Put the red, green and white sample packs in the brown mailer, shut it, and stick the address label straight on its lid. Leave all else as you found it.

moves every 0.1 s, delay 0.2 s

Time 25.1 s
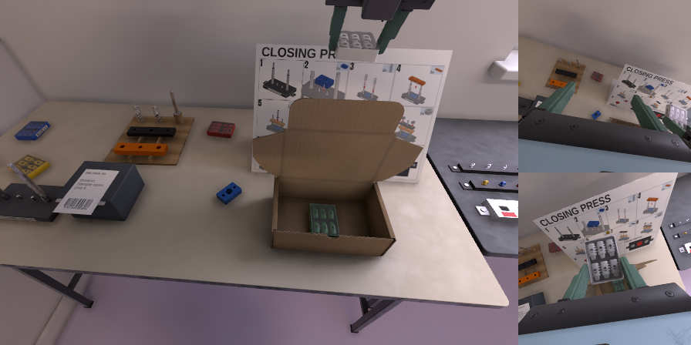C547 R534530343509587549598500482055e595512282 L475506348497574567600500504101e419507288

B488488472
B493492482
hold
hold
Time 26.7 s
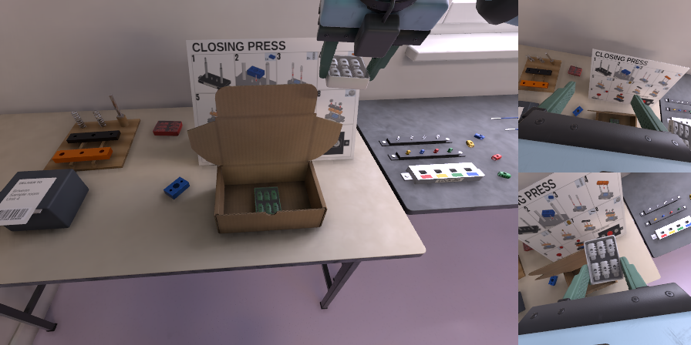C547 R529539334504586550600500491055e596513284 L469517353498574567600500504101e411512288

R477549489500493501500 L472541517
R476549496500494500500 L473541517
R475549501500495500500 L472541517499500500500
R475548505500497500500e480522511 L472541516
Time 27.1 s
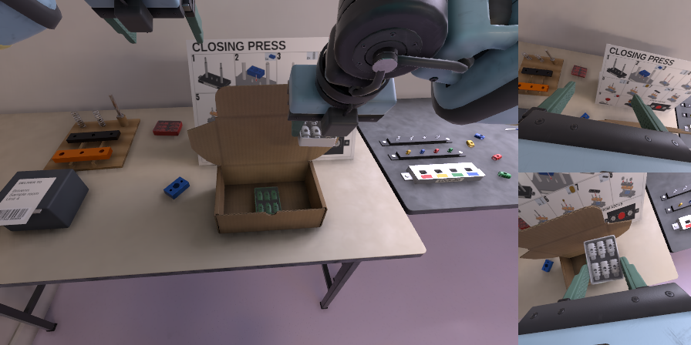C547 R518562327497586550600501504055e595525287 L455537361498574567600499504101e397527286

R475547506500497499500e479519510 L473541517
R475543506 L475542517
R479535505500498499500 L476542518
R484525503 L478543519
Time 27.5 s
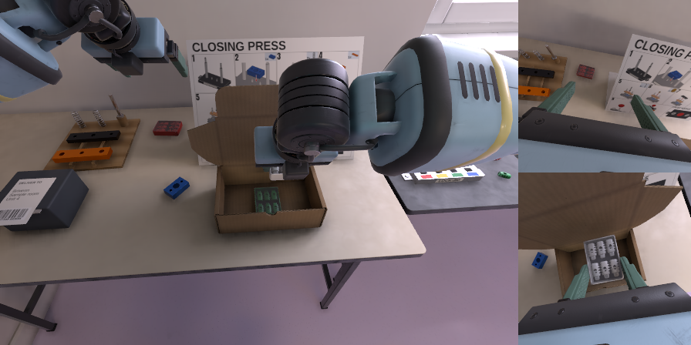C547 R509580329496586550600500508055e589532291 L445552367498575566600500504101e392535283

R492512502 L480543521
R498504500 L482543522500499500500e500515499
L484543522
L486543523
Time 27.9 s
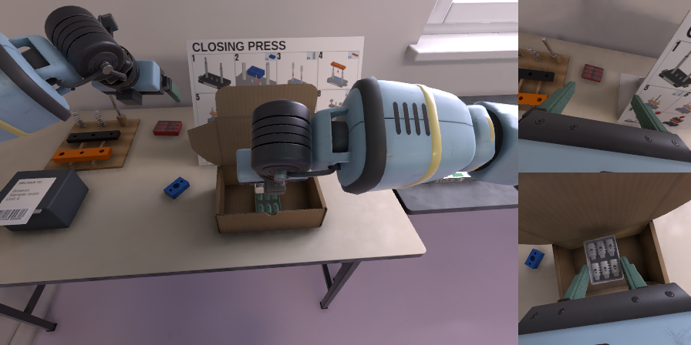C547 R503589330496587550600500509055e582539293 L434574377497575566600500505101e389545281

L487543524
L488540523501500500500
L491532518
L494523513
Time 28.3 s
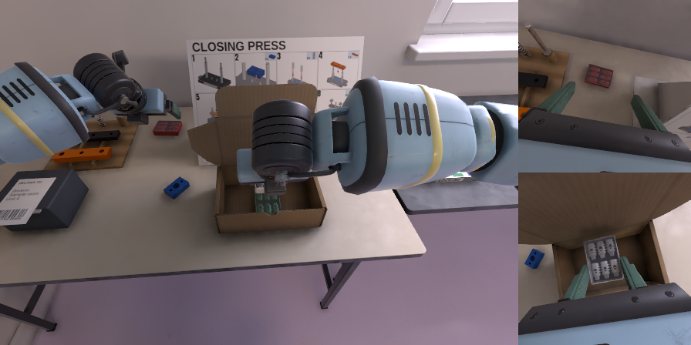C547 R503589330496587550600500509055e582539293 L428590386497575566600500505101e391551282

L497512507
hold
hold
hold
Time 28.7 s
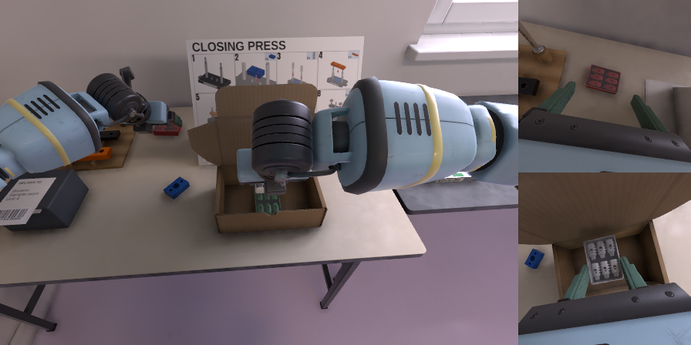C547 R503589330496587550600500509055e582539293 L426598390497574567600500505101e395555284

R500512504 L499508510500502501500
R499525507 L497516519500504501494
R499533508 L497522523500504500500
R500532507 L497521522500502500492
R500526504 L499518519500501500500
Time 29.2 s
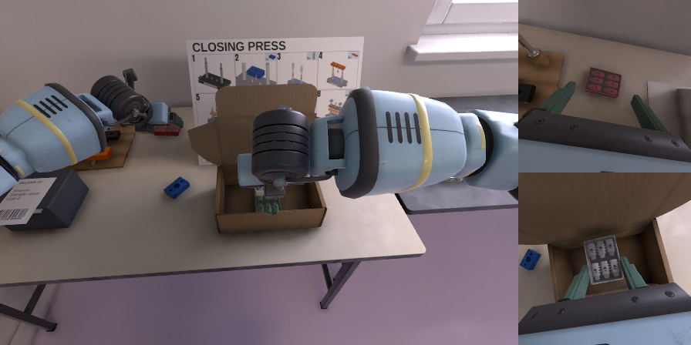C547 R503596332496587550600500509055e581544293 L425603395499575567600500501095e402557287

R500518502e498505500 L500514515
R500509500e499501500 L500508509501500500500
hold
hold
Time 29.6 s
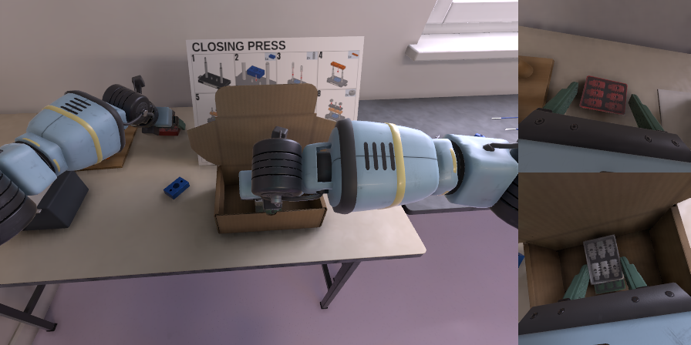C547 R503604333495586550600500509055e580547293 L424611403501575566600500499092e413559291

R500506500500500500515 L500501500500500500480
hold
hold
hold
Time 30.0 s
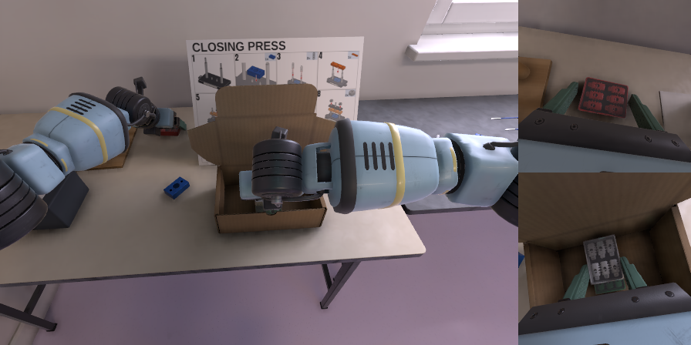C547 R503606333496587550600500510064e580548293 L425611403501574567600500499085e413559291

hold
hold
hold
R501487499 L500486498
R501473497 L500472494500500500505
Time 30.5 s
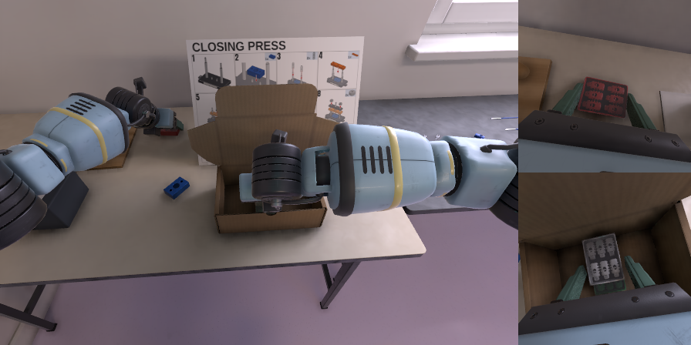C547 R503606333495586550600500509070e580548293 L425611403501574567600500499075e413559291

R501462494500499500500 L501464486
R504459492499497500497 L503468476500500500490
R510461494499492499500 L506476466500499500500
R515467496499488498497e522477493 L508486457
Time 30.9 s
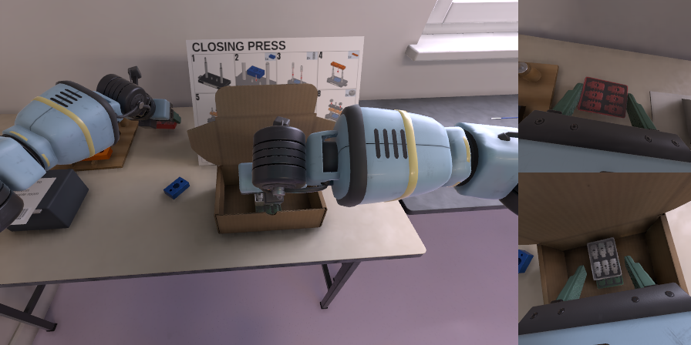C547 R503594331495586550599500511070e583541293 L425600399500574567600500500075e401555287

R519470498498486498500e528481490 L511491451500499499500
R522470500498483499496e531485487 L511491446e465494477
R524472502498482499500 L512490444499499499500
R525473504498482498496 L513489445499498499500
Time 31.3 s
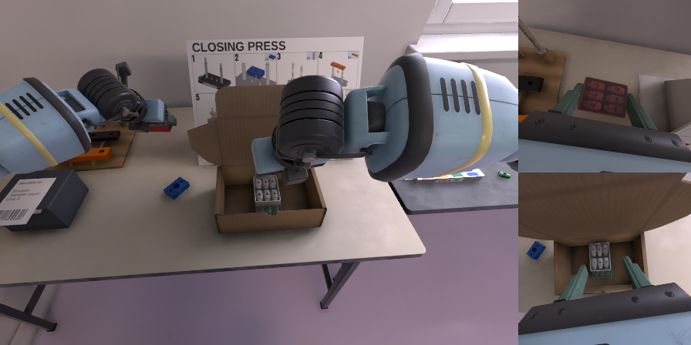C547 R509581330489587548597498525064e591534290 L428593383499574568600500501075e389554280

R524476506498482498500 L514490446500498499500
R524478508498482498497 L514490446500498499500
R523482509498481499500 L516489447
R522485510498481499496 L519489448500498500500e493495494
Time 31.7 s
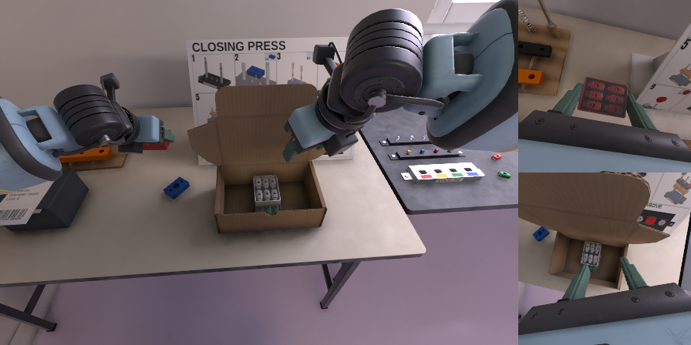C547 R521568332478589540584497553052e605529283 L435588357498573568600499504075e377552269

R521488512498482499500 L525489451500498500500
R520490513499482499496 L531490456499498500500
R519493513499482499500 L540493467499498500500
R519495514499481499497 L550496478e539504534
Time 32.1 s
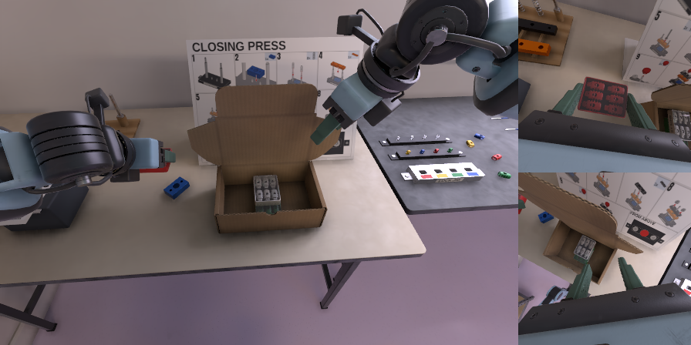C547 R530562337470590530567497574044e610529280 L444583336496572569600499506075e377551270

R517498514499481499500 L555501490499499500500e549504537
R515501514499482499500 L556505498499499500500e554505534
R512503514499482499500 L556507502499499500500e555496530
R510505513499481500500 L556508503e555488526
